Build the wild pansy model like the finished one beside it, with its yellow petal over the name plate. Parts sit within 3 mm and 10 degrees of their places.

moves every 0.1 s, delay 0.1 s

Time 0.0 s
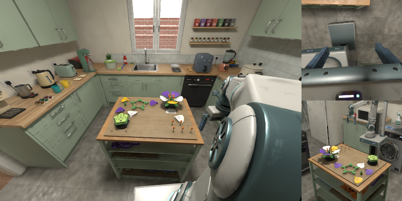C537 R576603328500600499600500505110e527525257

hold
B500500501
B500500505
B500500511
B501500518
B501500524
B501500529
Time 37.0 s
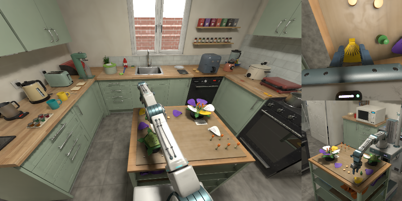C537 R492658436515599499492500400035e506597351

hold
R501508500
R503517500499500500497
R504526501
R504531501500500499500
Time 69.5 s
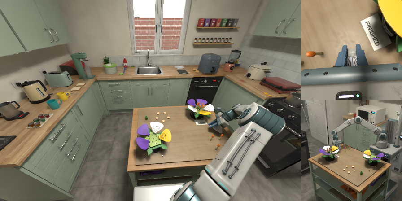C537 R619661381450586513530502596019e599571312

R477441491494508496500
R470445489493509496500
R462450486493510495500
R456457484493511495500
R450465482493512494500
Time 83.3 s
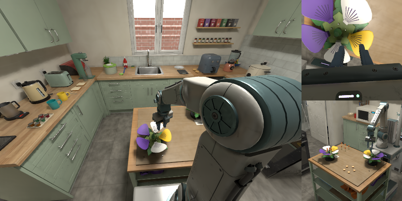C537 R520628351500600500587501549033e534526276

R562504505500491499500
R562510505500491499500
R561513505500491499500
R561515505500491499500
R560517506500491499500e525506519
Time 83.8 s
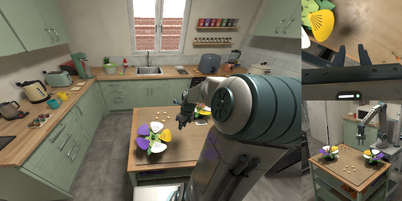C537 R553632353500600500578501563030e539526278

R559519505500490500500
R559520505501491500500
R558521505501491499500
R557521505500492499500
R557522505500493499500
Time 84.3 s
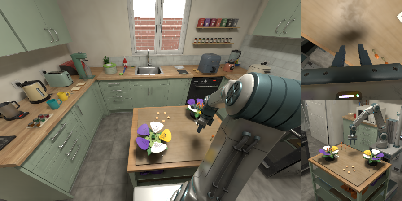C537 R585642355499600500566500575030e554531289

R556522505500493499500
R549519504500495499500
R540516503500497500500
R529511502501498500500
R519507502
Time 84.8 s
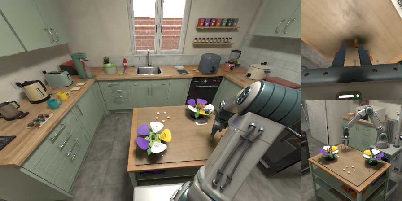C537 R611653357499600499558501581030e572540298

R508503501500499499500
hold
R499499500
hold
R500500500
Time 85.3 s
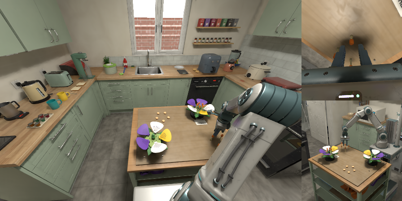C537 R614654357500600500557500582030e575542299

hold
R500503500
R500508500
R500515499500500500497
R500520500
R500520500500500500497
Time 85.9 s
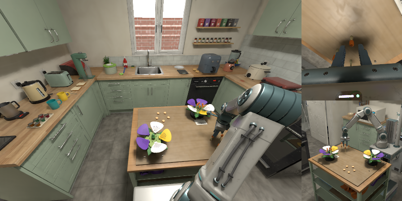C537 R614657357500600500557500582027e576543300

R500515500
R500509500500500500497
hold
hold
R500500500500500500497
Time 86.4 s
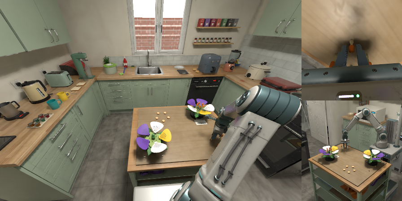C537 R614664357500600500557500582021e578546303

hold
R500500500500500500497
hold
R500500500500500500497
hold
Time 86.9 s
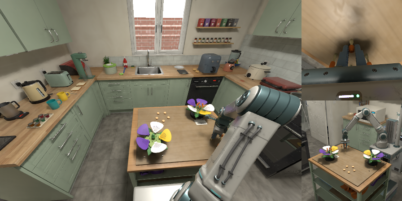C537 R614664357500600500557500582015e578546303

R500500500500500500497
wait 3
R500493500
R498485499
R489478498
R478474497
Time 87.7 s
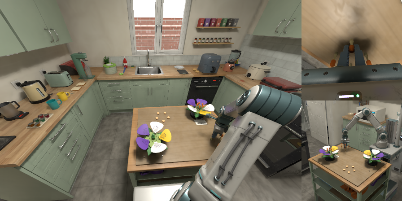C537 R614661357500600500557500582012e577544301

R465470496
R454467495
R447467494
R443469493
R442472492
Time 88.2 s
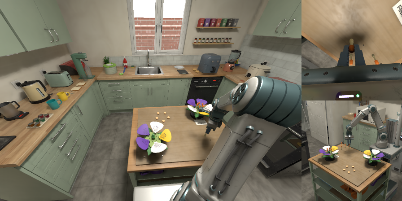C537 R594645355500600500557500582012e561533292

R441474492
R439477493
R438480493
R437483492
R437486492
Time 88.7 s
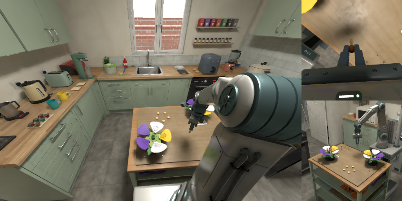C537 R562631351501600500557500582012e542526279

R436491493
R435497493500501501500
R437504493
R440511493
R450518494
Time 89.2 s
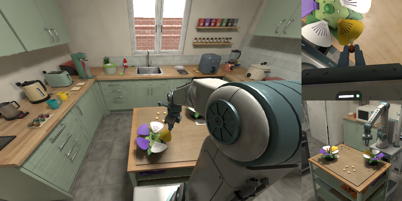C537 R528628348501600500558499581012e533525271

R462522496
R478520498
R490515499
R497508499
hold
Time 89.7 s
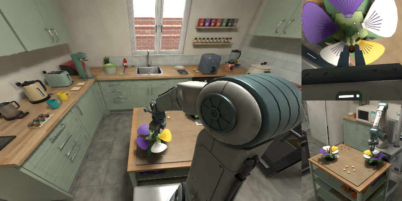C537 R510638346501600500558500581012e534526279

hold
hold
hold
R501503500500500500497
R501505499
R501505499
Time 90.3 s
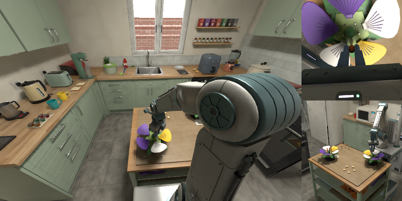C537 R510639345500600500558500581012e534526280

R501504500
R500504500
R500504500
R500504500
R500504500
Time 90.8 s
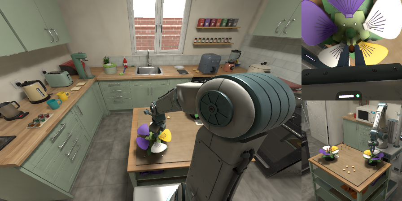C537 R510641345500600500558500581012e534527281

hold
hold
hold
R500504500500500500497
R500507500500500500497
R500506500500500500497e505501507
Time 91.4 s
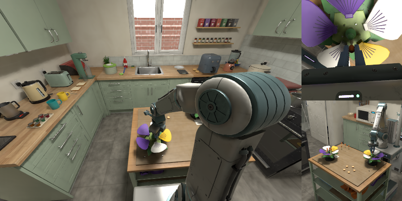C537 R510643345500600500558500581012e535527283

R500503500500500500508
hold
hold
hold
R501498500
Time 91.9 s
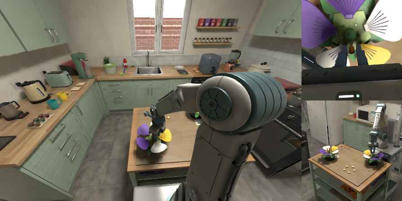C537 R510645345500600500558500581020e536527285

R501491500
R503483500
R518476499500502500500
R536475499500504500500
R552483498500507500500
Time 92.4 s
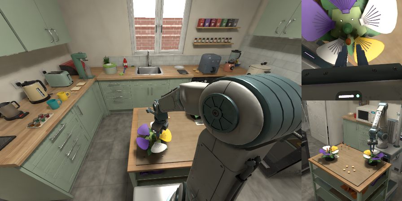C537 R516637345500600500560500580020e535526278

R561493498500509500510
R565501498499511500500
R565506498500512499500
R565510498500512499500
R564512498500513499500
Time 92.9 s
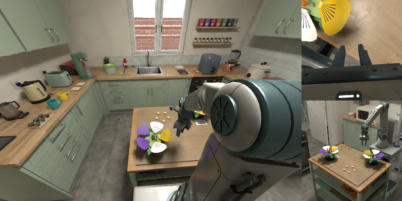C537 R548635343500600500574500568030e535525272

R564514499500514500500
R564515499500514500500
R564517498500513499500
R563518498500512499500
R562519498500511499500
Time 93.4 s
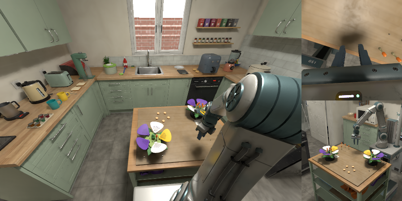C537 R582643342499600500588501548030e548528281

R561519499500510499500e538514517
R554518499500508499500
R545515499500506500500
R531511499501504500500
R520507500501502499500
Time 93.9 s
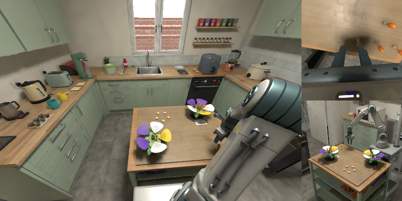C537 R611653341499600500594501534030e567535290

R510503500500501499500
hold
hold
hold
R499506500
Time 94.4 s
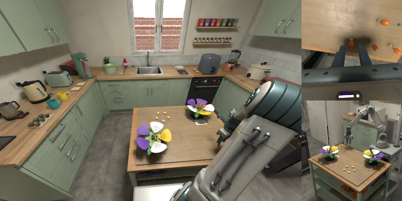C537 R614654341500600500595500532030e571537291

R499512500500500500497
R500518500
R500520500500500500497
R500517500
R500512500500500500497
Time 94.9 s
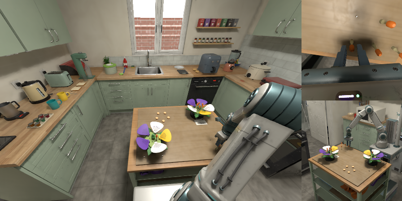C537 R614662341500600500595500532024e573539294

R500506500
hold
hold
R500500500500500500497
hold
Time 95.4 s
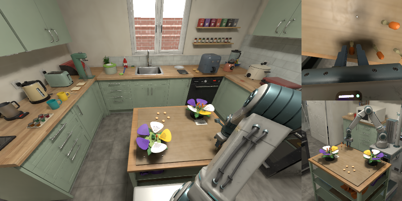C537 R614664341500600500595500532018e575540296

R500500500500500500497
hold
R499499500500500500497
hold
R500500500500500500497
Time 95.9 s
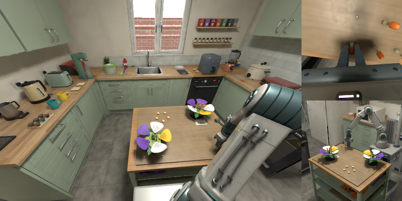C537 R614664341500600500595500532013e575540296

hold
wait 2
R500493500
R499485500
R493477501
R485471502
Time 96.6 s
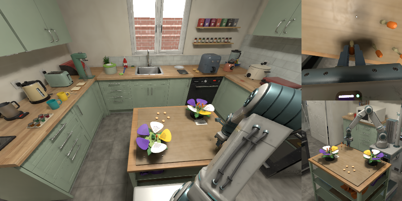C537 R614661341500600500595500532012e573539294

R472465503
R461461505
R453461506
R448463506
R446466506
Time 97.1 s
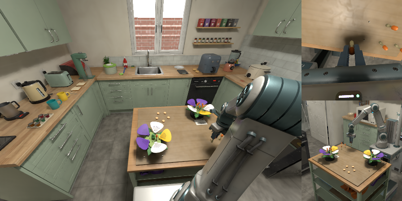C537 R598642343500600500595500532012e557530286

R444468507
R443471507
R442472507
R442474508
R441477508
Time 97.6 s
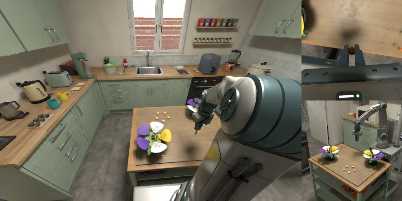C537 R568625347500600500595500532012e540526274

R439480508
R438483508
R438487508
R437492508
R437501508
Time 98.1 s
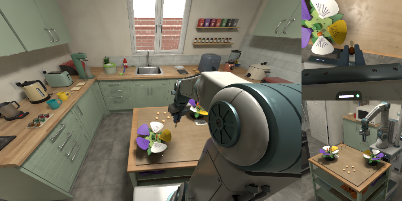C537 R535615352501600500595499532012e533525269

R439511508
R447526508
R457538506
R473543504e507507534
R487540502501500501500e507507529
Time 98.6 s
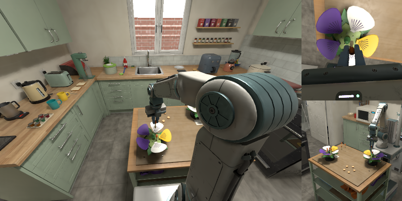C537 R505624356501600499595499532012e534527282

R496530501
R499519500
R500510500
hold
hold
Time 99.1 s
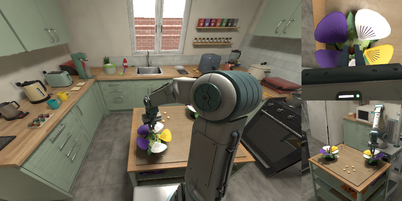C537 R502638356500600500595500532012e536529292

hold
R502502499500500500497
R503505498
R502505499
R500504500
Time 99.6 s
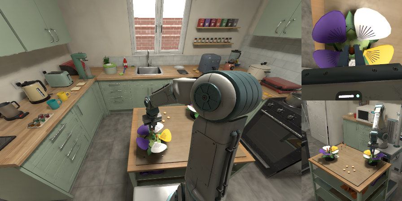C537 R503640356500600500595500532012e536530293

R500504500
R500504500
R500503500
R500503500
hold
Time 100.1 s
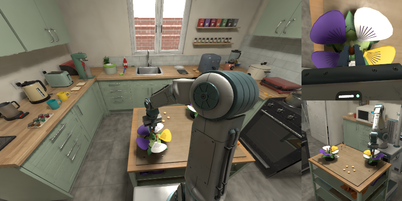C537 R502642356500600500595500532012e536530294

hold
hold
R500504500500501500497
R500507500500501500497
R500506500500500500497
R500503500500500500508
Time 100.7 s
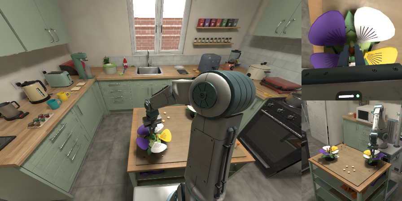C537 R502644356500600500595500531012e536531295

hold
hold
hold
R501499500
R500492500
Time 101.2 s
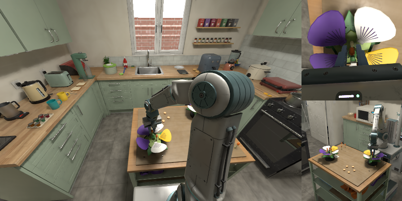C537 R502644356500600500595500531020e536531296

R503483500
R517477500500501500500
R534476501500503500500
R550481501500505500500
R559487501500506500510
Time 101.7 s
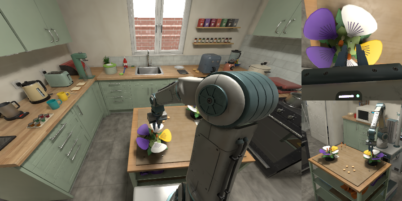C537 R512635356500600500596500529020e537528288

R563493502500508500500
R564498502500509500500
R564502502500509499500
R564504502500510499500
R564506502500511500500
